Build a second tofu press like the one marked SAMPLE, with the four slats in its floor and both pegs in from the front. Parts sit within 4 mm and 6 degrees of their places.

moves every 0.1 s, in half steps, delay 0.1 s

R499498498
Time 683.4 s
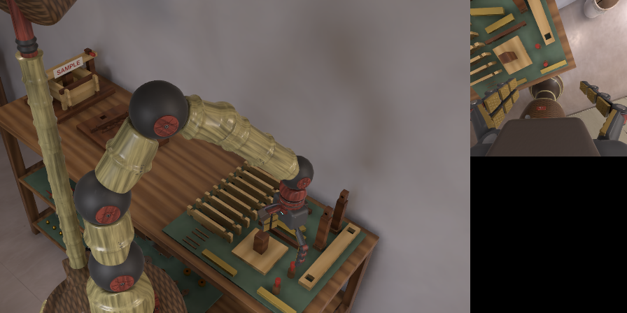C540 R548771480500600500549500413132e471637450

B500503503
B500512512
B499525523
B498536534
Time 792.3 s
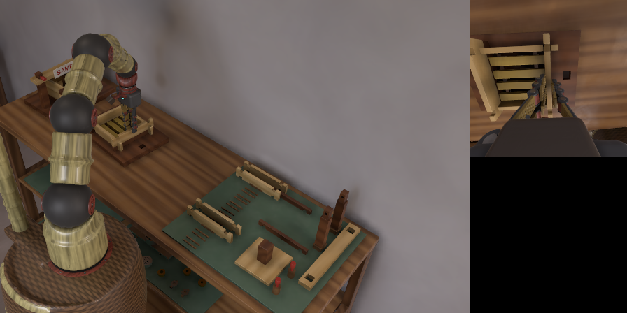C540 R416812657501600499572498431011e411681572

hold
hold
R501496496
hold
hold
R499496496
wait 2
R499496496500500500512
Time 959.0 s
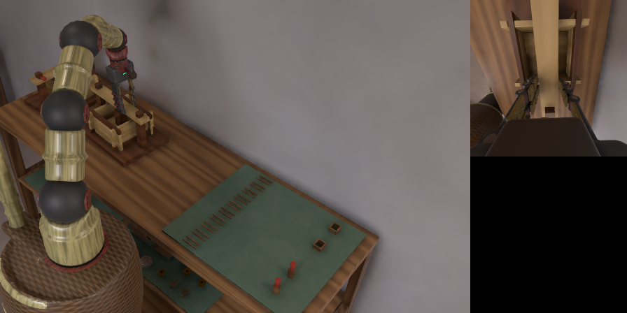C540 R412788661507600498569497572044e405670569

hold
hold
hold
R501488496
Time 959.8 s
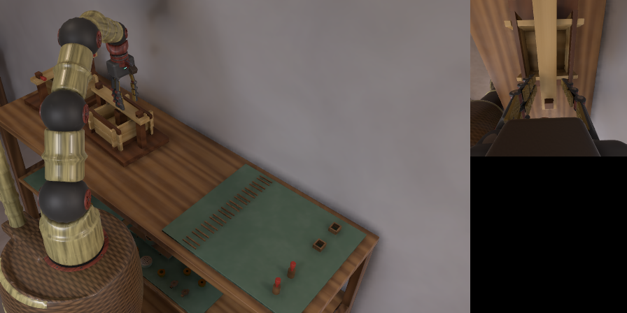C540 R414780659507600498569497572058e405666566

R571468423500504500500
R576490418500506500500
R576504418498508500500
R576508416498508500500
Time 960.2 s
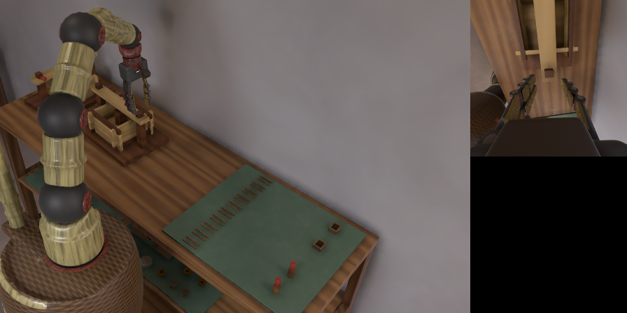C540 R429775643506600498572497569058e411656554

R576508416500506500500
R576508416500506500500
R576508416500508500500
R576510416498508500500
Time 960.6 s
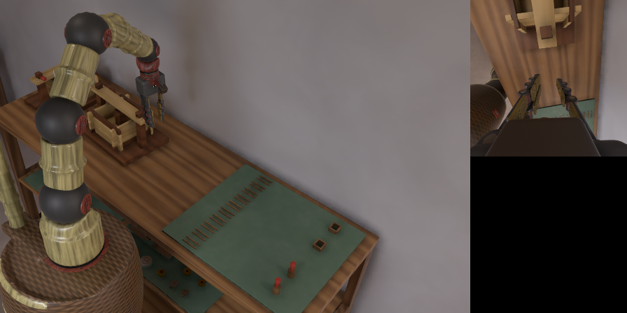C540 R445778625505600498575497566036e418651543

R576508416498506500500
R576510416500506500500
R576510416500508500500
R576508416500508500500
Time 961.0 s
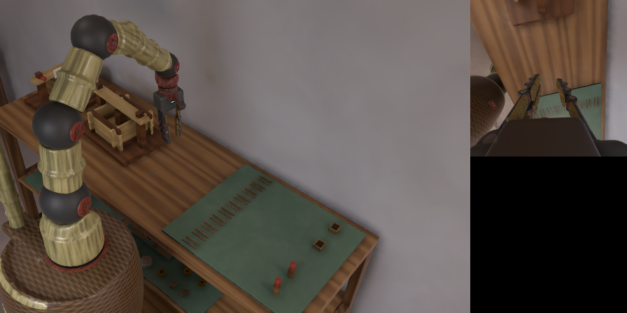C540 R462781608504600498579498562036e424648534

R576508416500506500500
R576510416498506498500
R576508416498508498500
R578508418500508500500
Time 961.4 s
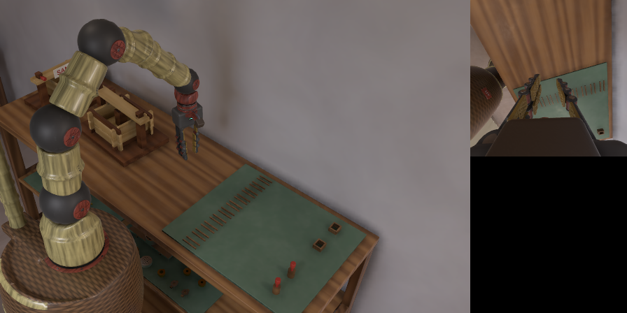C540 R478783590503600498582498557036e429646526

R578510416500506500500
R578510416500506498500
R576508418500508498500
R576508416500508500500
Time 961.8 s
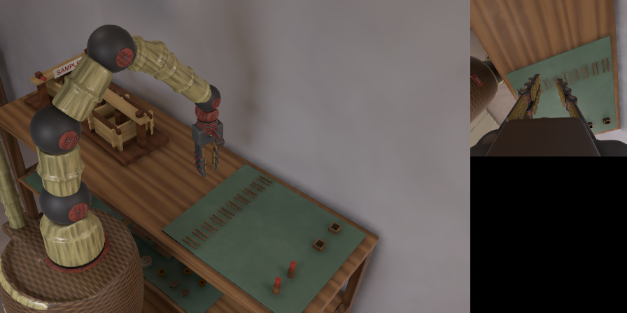C540 R495786573502600499585498553036e436646520

R576510416498506500500
R576510416498506500500
R576510418500508498500
R576508418500508498500
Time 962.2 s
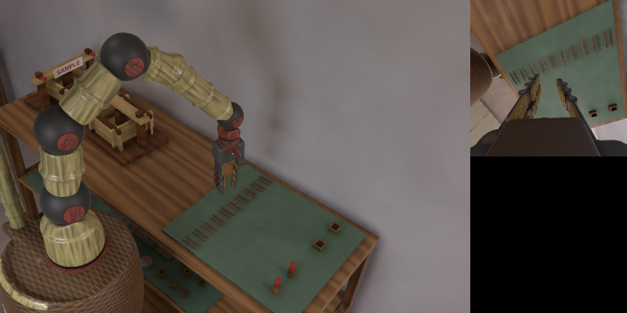C540 R511789555501600499587500549036e444648514

R576510416498506498500
R576510418498506500500
R576510418500508500500
R576508418500508498500
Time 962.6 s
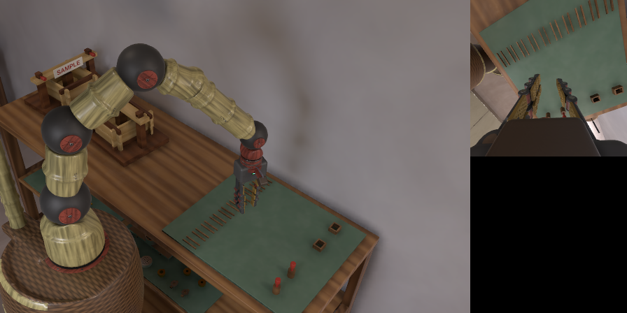C540 R528791537500600500590500544036e454651509

R576508418500506498500
R574508418500506498500
R574510418500508498500
R575512420498508498500
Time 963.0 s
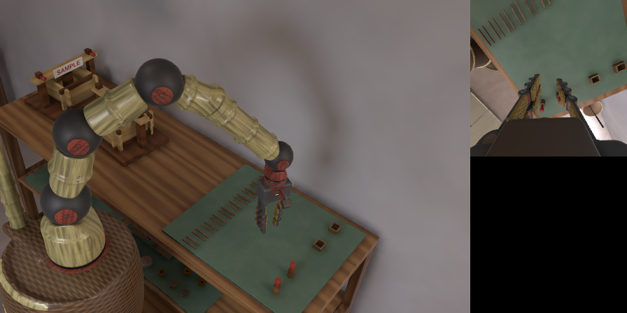C540 R544794519500600501592500539036e465656502

R573514422498506500500
R568518429500506500500
R552526445
R532526464
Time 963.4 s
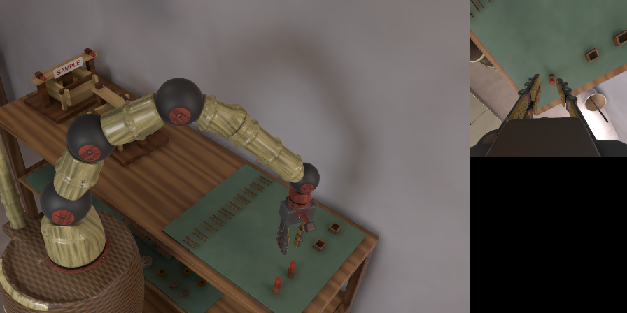C540 R559798503499600501594501535036e476664495

R514516484
R502506498
R498500500
hold
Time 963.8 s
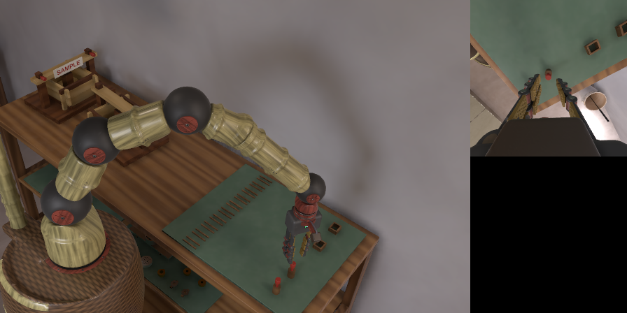C540 R562802500499600501594500535036e480668493

hold
hold
hold
hold
hold
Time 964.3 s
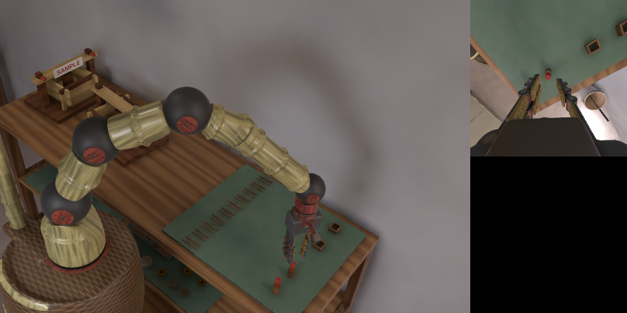C540 R563802500500600501594500535036e481668493

hold
R496496502
R494496503
hold
R496496500
hold
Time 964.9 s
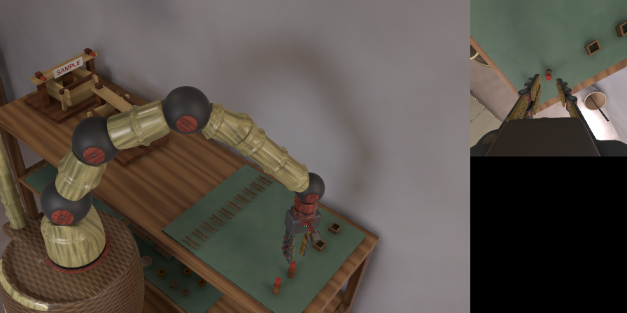C540 R562802500500600501594500535036e480668493

hold
R496524500
R496550499498500498500
R496558499
R496542500
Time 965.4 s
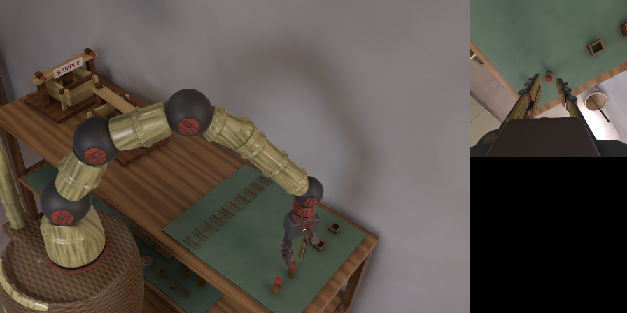C540 R562808500500600500594500535036e482671493

R494520501
hold
hold
R498496500500500500473
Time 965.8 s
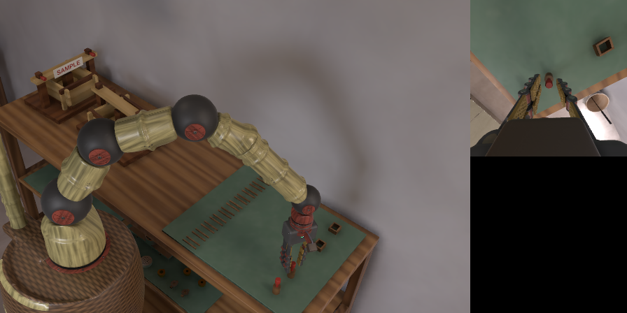C540 R562814500500600500594500535036e484674494

hold
hold
hold
hold
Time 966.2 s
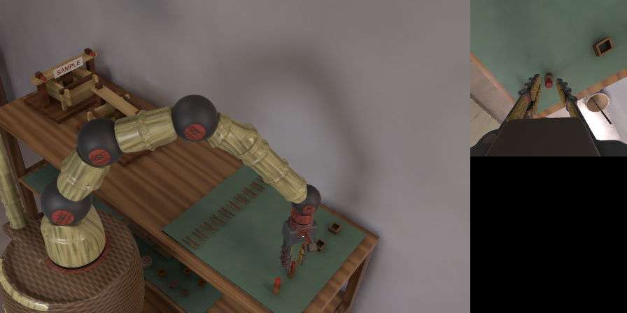C540 R562814501500600500594500535035e485674494

hold
hold
hold
hold
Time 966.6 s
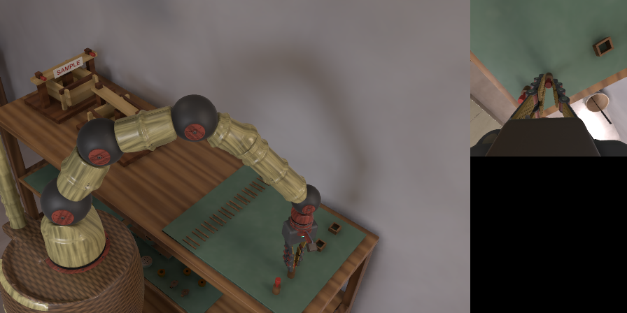C540 R562814500500600500594500535015e485674494

hold
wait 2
R498464498
R492432503
R472418520498496498500
